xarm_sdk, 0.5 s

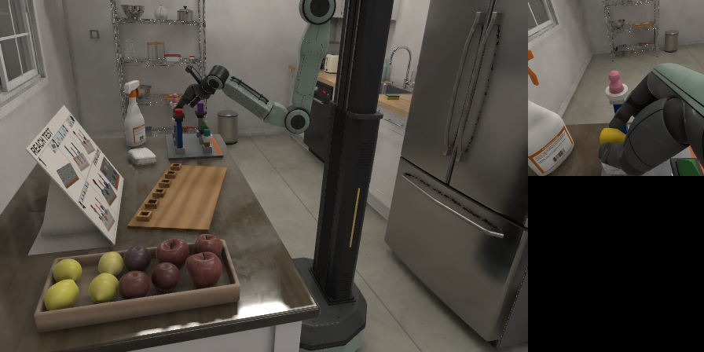R 567 -230 1093, 67 -17 -72, -19 -98 5, 10, tips 21 36 149, 21 75 150, 8 54 76, -14 51 67. Base. Camera 609 1398 1462, -23 -89 -39, -97 23 4
arm.set_servo_cartesian([566.9, -229.5, 1093.0, 176.0, -43.6, -8.1])
arm.set_gripper_position(73)
arm.move_thumb(20.6, 35.6, 148.7)
arm.move_index(21.2, 75.2, 150.0)
arm.move_middle(8.2, 54.0, 75.8)
arm.move_ring(-13.6, 51.4, 67.5)
base.move(0.0, 0.0, 0.0)

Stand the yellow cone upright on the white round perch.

arm.set_servo_cartesian([570.3, -231.3, 1091.9, 171.7, -24.8, 4.3])
arm.set_gripper_position(0)
arm.move_thumb(20.6, 47.6, 145.7)
arm.move_index(22.7, 64.6, 146.9)
arm.move_middle(8.2, 53.2, 76.4)
arm.move_ring(-13.5, 50.6, 68.0)
